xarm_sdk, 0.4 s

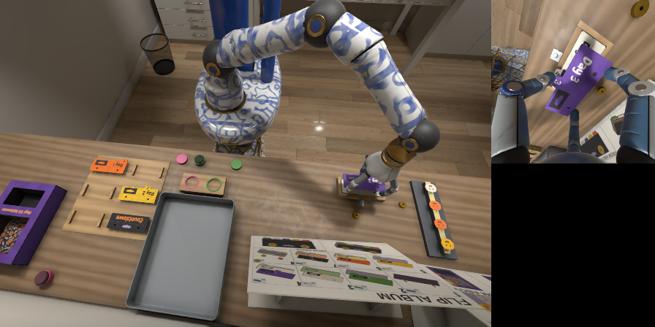R 351 498 79, 0 -2 -100, 100 -1 0, 88, tips 0 -39 147, 49 32 147, -49 32 147. Base. Camera 682 168 746, -47 -8 -88, -12 99 -2
arm.set_servo_cartesian([350.9, 497.7, 78.7, -179.9, 1.3, 89.5])
arm.set_gripper_position(529)
arm.move_thumb(0.0, -39.3, 146.8)
arm.move_index(49.3, 31.8, 146.6)
arm.move_middle(-49.2, 31.8, 146.6)
base.move(0.0, 0.0, 0.0)

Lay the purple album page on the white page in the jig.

arm.set_servo_cartesian([349.0, 510.5, 58.2, -180.0, 0.6, 89.6])
arm.set_gripper_position(439)
arm.move_thumb(0.0, -33.3, 145.6)
arm.move_index(49.1, 28.9, 146.8)
arm.move_middle(-48.4, 28.0, 146.6)
